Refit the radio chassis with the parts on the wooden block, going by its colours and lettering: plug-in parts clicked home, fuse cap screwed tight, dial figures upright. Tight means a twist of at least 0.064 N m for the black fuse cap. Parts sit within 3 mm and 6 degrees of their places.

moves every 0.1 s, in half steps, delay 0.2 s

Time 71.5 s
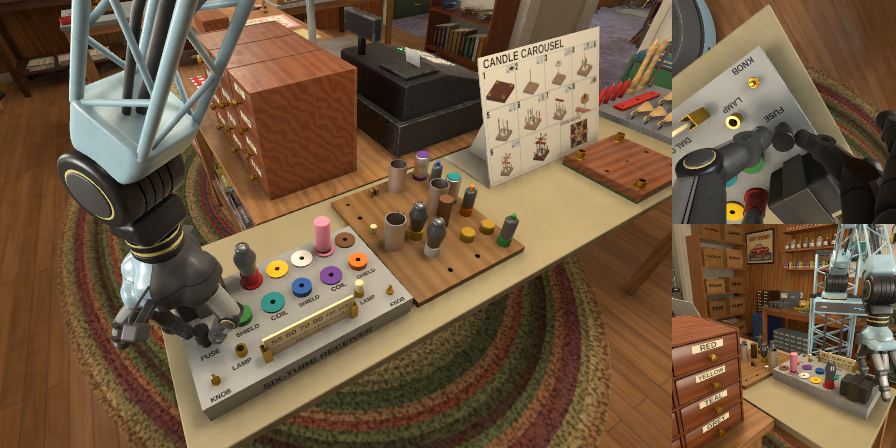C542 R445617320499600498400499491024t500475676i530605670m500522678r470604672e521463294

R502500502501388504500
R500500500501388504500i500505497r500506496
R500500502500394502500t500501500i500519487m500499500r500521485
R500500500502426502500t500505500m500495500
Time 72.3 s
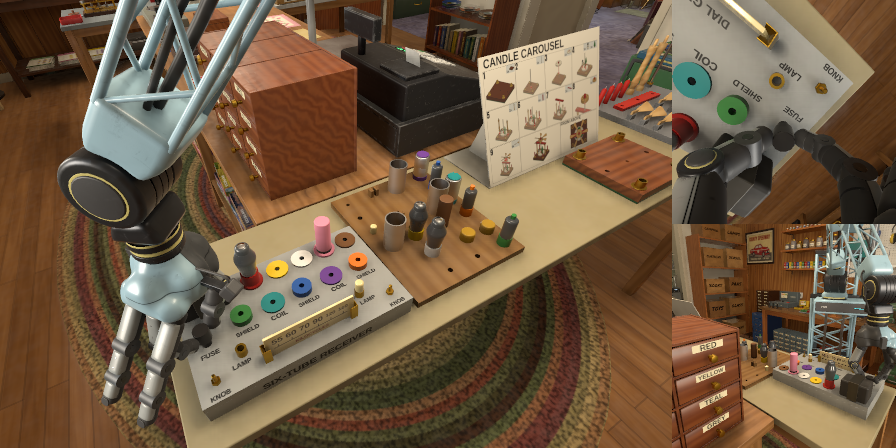C542 R446617321499600497456497410022t500477676i530624658m500522678r470625657e528466309

R500500500498582498500t500512495i500493506m500479492r500493506
R500500500498604498500t500513495i500492506m500478491r500493506
R500498500498610498500t500514495i500492506m500478491r500492506
R500498500499612496500i500492506r500492506
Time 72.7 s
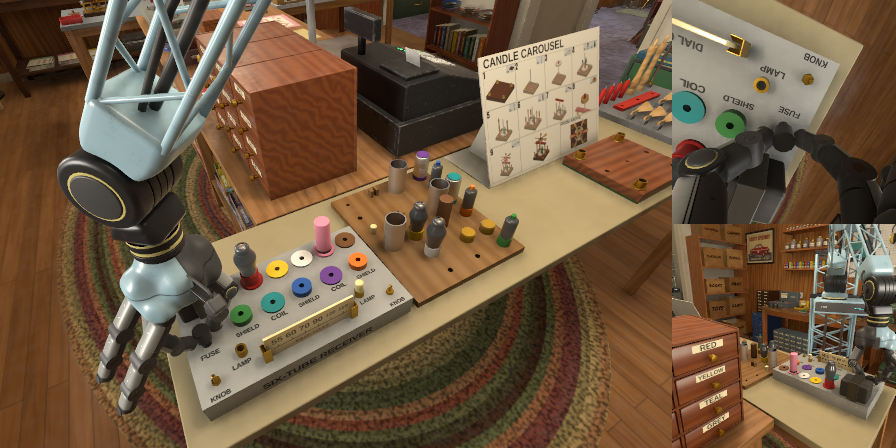C542 R446617321498600497420497440019t500478675i530618662m500519678r470619662e525465303

R500498500497612496500i500492505r500492506e470494441
R500498500500590498500t500507498i500498501m500489496r500499501
R500498500500552498500t500499500i500504497m500500501r500504497
Ri500506496m500501500
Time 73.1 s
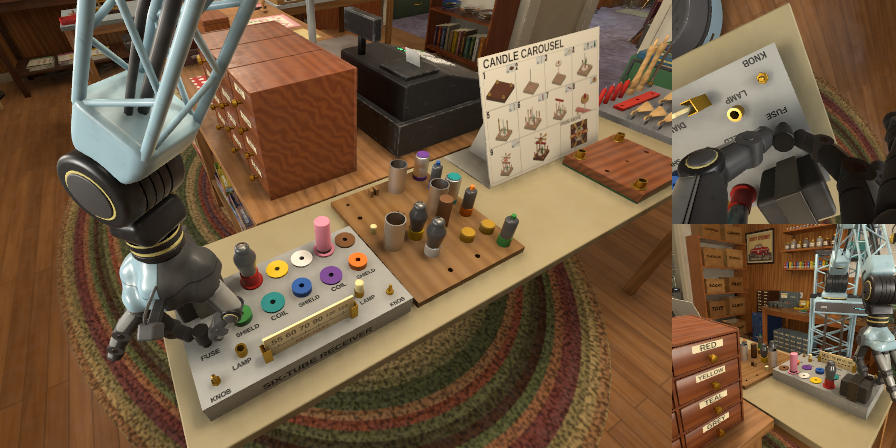C542 R446617321498600497401499515019t500477676i530610668m500519678r470612668e520463292

R500500500500496500500r500504497
R502500498500466502500t500500499m500501499
R502500500502428502500t500499500
R500500502502400502500t500497500m500503500
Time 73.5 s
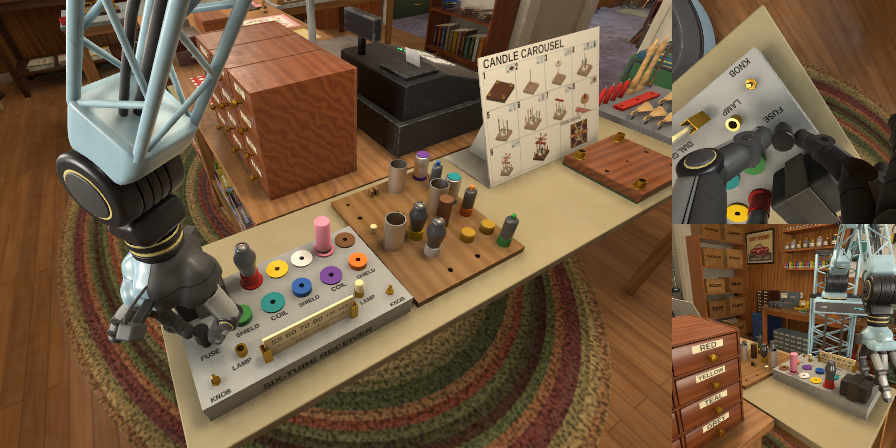C542 R446617321498600497401499510023t500475676i530615665m500521678r470616664e520463292

R500500500502390502500t500497500
R500500500500388502500t500498500i500501499
R500500500501388504500i500505496m500501500r500504497
R500500502501402504500t500502500i500510492m500498500r500508493
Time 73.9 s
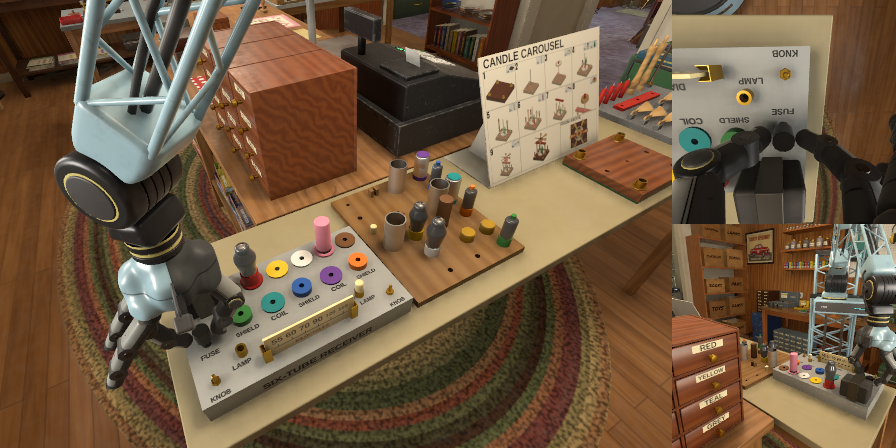C542 R446617321499600497426497433028t500473676i530615664m500524678r470617664e524465301

R500500500500438502500t500505500m500495500
R500500500500474500500
R500500500500498500500t500505500m500495500
R502500500500518500500t500503499i500500501m500495498
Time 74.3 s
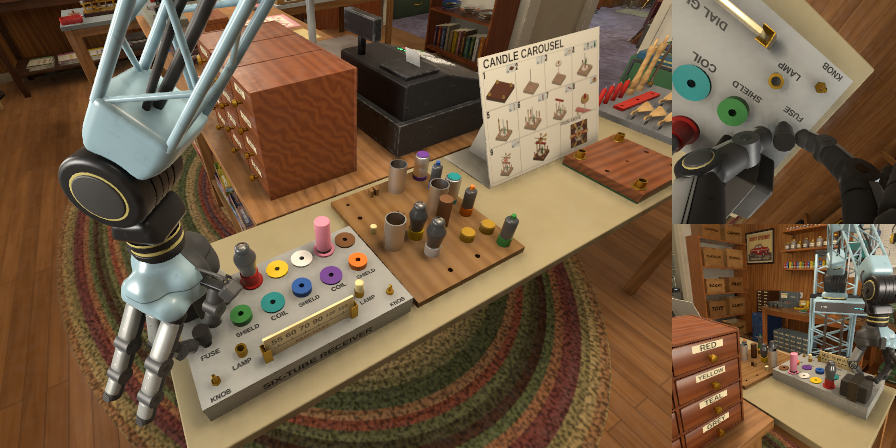C542 R446617321499600497457497410023t500476676i530624657m500521678r470622660e527466308

R502500500500556498500t500507497i500494505m500487495r500499500
R500500498498590498500t500512495i500493506m500479491r500496504
R500500500498608498500t500513495i500490508m500478491r500493506
R500498500498612498500t500513495i500494505r500493505
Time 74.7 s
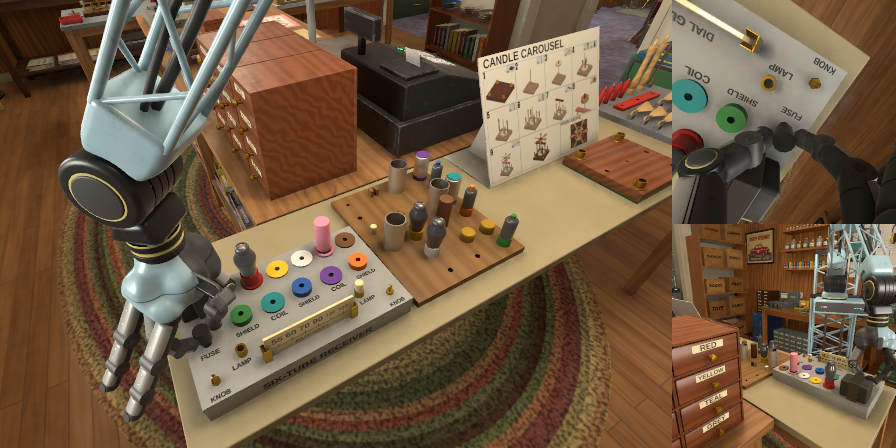C542 R446617321498600497422497437019t500477675i530616664m500519677r470617663e525465304

R500498500499612496500i500496503r500493505
R500498500499610496500t500511496i500498501m500482493
R500498500500580498500t500505499i500501500m500492498r500501500
R500498500500540498500t500499500m500501500r500504497
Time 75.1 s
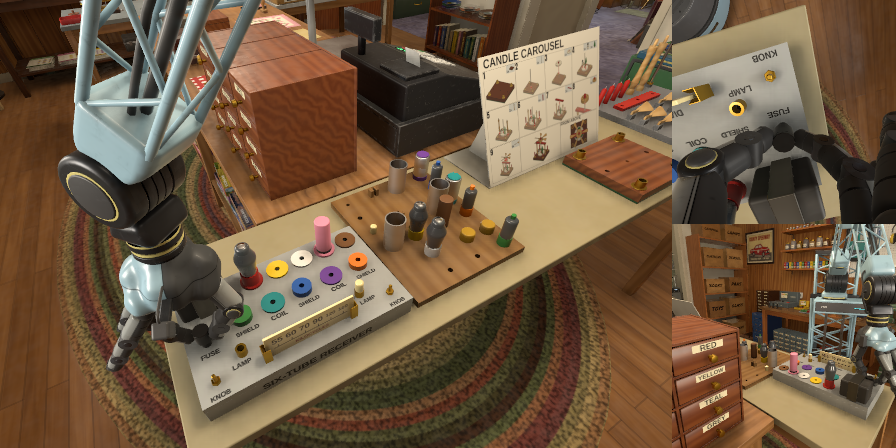C542 R446617321498600498400499509019t500477675i530610669m500519677r470610669e520464293

R500498500500508500500
R500500500500490500500
R502500500500454502500t500500499m500501500
R500500500500416502500t500498500m500502500
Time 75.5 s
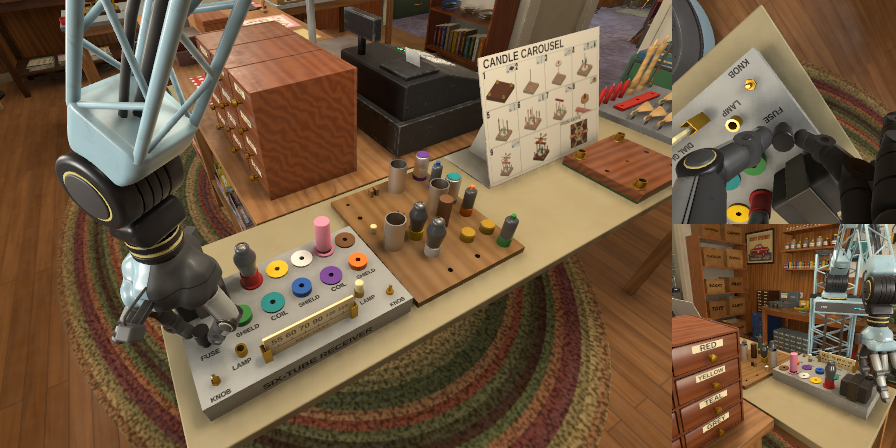C542 R446617321498600498401499513023t500475676i530611668m500521678r470611669e520463291

R500500502502394502500
R500500502502390502500t500498500i500501499
R500500500502390502500t500499500i500506496m500502500r500505496
R500500500501390504500i500507495
